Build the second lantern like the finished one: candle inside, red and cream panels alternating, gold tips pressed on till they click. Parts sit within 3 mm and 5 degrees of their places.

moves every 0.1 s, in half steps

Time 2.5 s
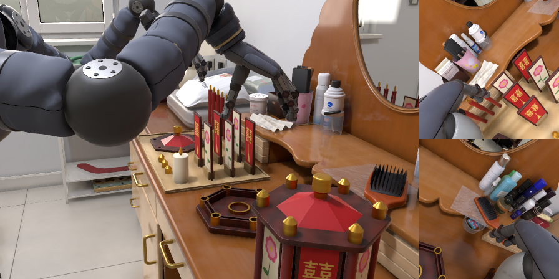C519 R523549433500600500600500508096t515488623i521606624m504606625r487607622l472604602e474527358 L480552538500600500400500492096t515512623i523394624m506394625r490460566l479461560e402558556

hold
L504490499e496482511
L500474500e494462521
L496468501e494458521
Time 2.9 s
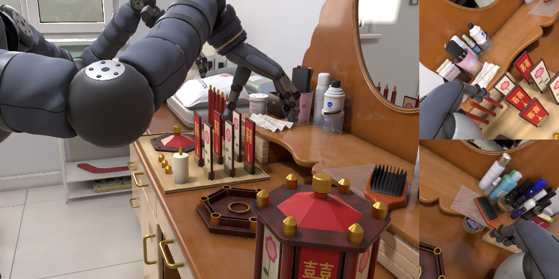C519 R524550433500600500600500508096t515488623i521606624m504606625r487607622l472604602e474527358 L481549538500600500400500492096t515512623i523394624m506394625r490460566l479461560e402554558

L496474501e497468514
L500486500e497478509
Le499492504
hold
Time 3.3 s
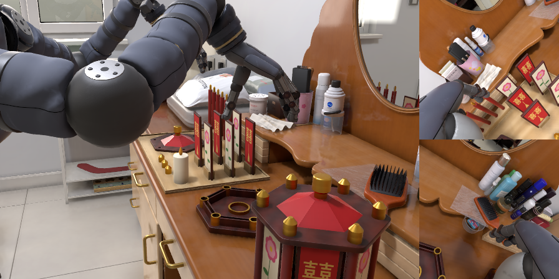C519 R524550433500600500600500508096t515488623i521606624m504606625r487607622l472604602e474527358 L481546538500600500400500492096t515512623i523394624m506394625r490460566l479461560e401550561

hold
hold
L501498496
L505496487500504500500
L510494472501508498500e510490502
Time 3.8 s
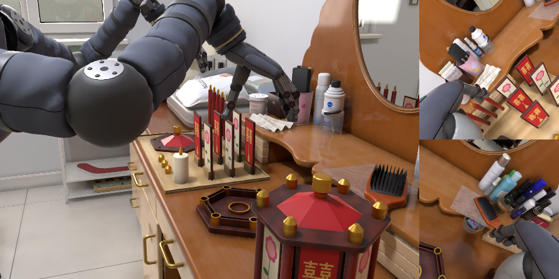C519 R524549433500600500600500508096t515488623i521606624m504606625r487607622l472604602e474527358 L481546537500600500400500493096t515512623i523394624m506394625r490460566l479461560e402550560

L514492456501512496500e514482503
L516490444501514496500e518478504
L516492433499516496500e523476502
L514492426499518496500e525472501
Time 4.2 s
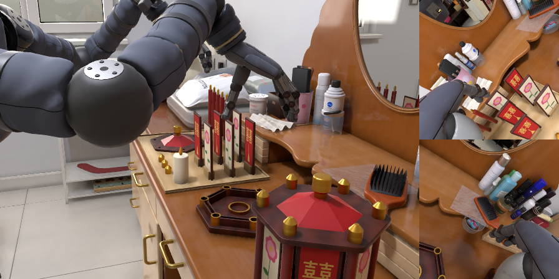C519 R524550433500600500600500508096t515488623i521606624m504606625r487607622l472604602e474527358 L485544526503600501400503503096t515512623i523394624m506394625r490460566l479461560e406545561

L509494422501520498500e521464506
L504496425500520500500e519462507
L498500429498518499500e516464504
L494504434497516501500e514466503
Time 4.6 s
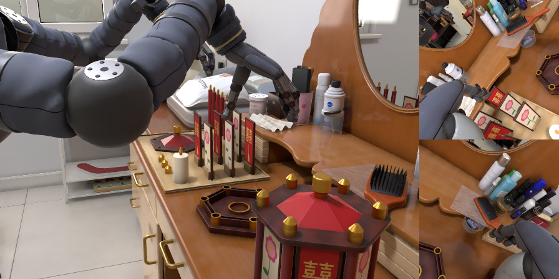C519 R524550433500600500600500508096t515488623i521606624m504606625r487607622l472604602e474527358 L486543510503600501402503518096t515512623i523394624m506394625r490460566l479461560e411538562

L491508443499514502500e512466502
L489508454499512504500e510468502
L488508462499510504500e502472505
L489508471499508502500e501476503
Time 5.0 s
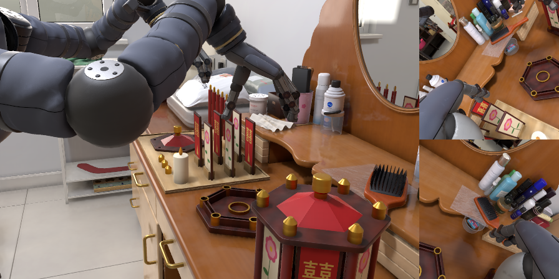C519 R524550433500600500600500508096t515488623i521606624m504606625r487607622l472604602e474527358 L484545499501600500404501527096t515512623i523394624m506394625r490460566l479461560e413531562

L492506482499504502500e502486501
L495502490499502502500e502494501
hold
L498500499
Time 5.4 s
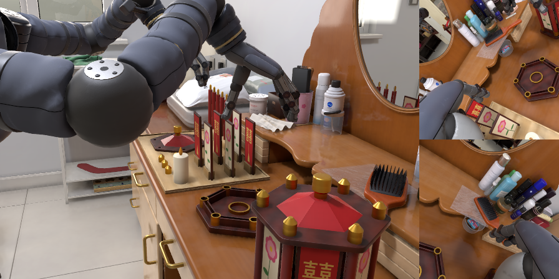C519 R524549433500600500600500508096t515488623i521606624m504606625r487607622l472604602e474527358 L483546497500600500404500529096t515512623i523394624m506394625r490460566l479461560e413529562

hold
hold
R491480484501494496500 L500522500t500495501i500508501m500505500
R481460465505488493500 L500548500t500488501i500515501m500512500
